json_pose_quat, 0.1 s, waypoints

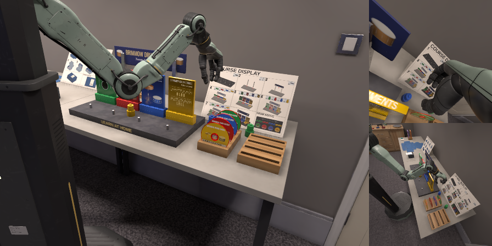R 386 -573 236, -10 -13 -99, 79 -61 0, 45, tips 20 24 148, 31 88 150, 8 88 150, -14 48 80. Base. Camera -652 -425 485, 91 -4 -41, -2 -100 4
{"arm": {"position": [0.386, -0.573, 0.236], "rotation": [0.036, 0.896, 0.437, -0.074], "gripper": 0.045, "thumb": [0.020, 0.024, 0.148], "index": [0.031, 0.088, 0.150], "middle": [0.008, 0.088, 0.150], "ring": [-0.014, 0.048, 0.080]}, "base": [0.000, 0.000, 0.000]}

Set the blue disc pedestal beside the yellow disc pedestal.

{"arm": {"position": [0.394, -0.593, 0.165], "rotation": [0.014, 0.837, 0.546, -0.025], "index": [0.031, 0.089, 0.150], "middle": [0.009, 0.088, 0.150]}}
